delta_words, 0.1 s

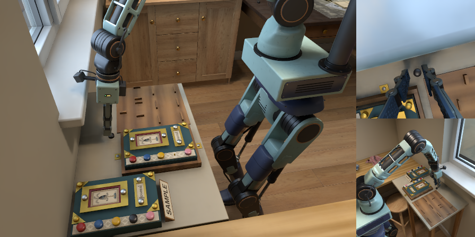R -228 587 654, -17 99 -3, -19 0 98, 31. Base. Camera 632, 0 65 76, 100 0 0

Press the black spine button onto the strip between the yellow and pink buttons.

R tipaway 0 B500500500
